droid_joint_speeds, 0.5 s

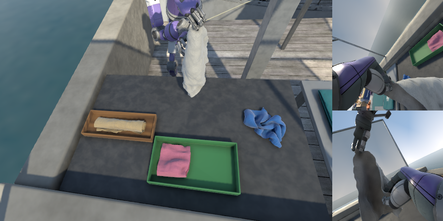R joints 51 -6 -45 108 -49 -55 105, 576 111 1036, 75 60 -27, 65 -62 43, 10, tips 16 37 123, 21 60 124, 4 64 125, -13 62 121. L joints 135 -1 -64 40 21 -109 31, 667 136 1233, -5 52 -85, -91 -38 -18, 0, tips 15 -41 124, 22 -50 126, 3 -46 125, -13 -47 122. Torso joints 396. Base. Camera 1306 151 1647, -51 -17 -85, -15 98 -11

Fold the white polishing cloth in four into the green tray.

[0.00, 0.00, 0.00, 0.00, 0.00, 0.00, 0.00, 0.89, 0.000, 0.005, -0.002, 0.000, -0.004, -0.001, 0.000, 0.002, 0.000, 0.000, -0.009, 0.000, 0.00, 0.00, 0.00, 0.00, 0.00, 0.00, 0.00, 1.00, 0.000, 0.000, 0.000, 0.000, 0.000, 0.000, 0.000, 0.000, 0.000, 0.000, 0.000, 0.000, 0.000, 0.000, 0.000, 0.000]
